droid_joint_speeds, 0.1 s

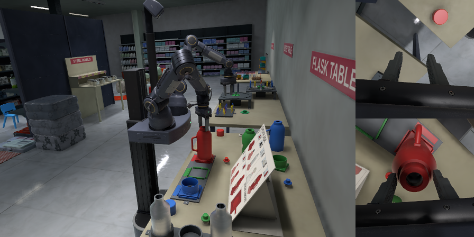R joints 18 41 52 132 -64 56 -138, 300 -92 215, -1 0 -100, -67 74 1, 61. L joints 29 13 3 101 -22 59 -70, 389 418 306, 0 0 -100, -82 -57 0, 41. Torso joints 584. Base. Camera 572 -1365 690, -30 90 -30, 95 30 -6

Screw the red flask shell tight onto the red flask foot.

[0.04, -0.01, 0.00, 0.02, -0.02, -0.04, -0.03, 0.60, 0.00, 0.00, 0.00, 0.00, 0.00, 0.00, 0.00, 0.63, 0.000, 0.000, 0.000, 0.00]
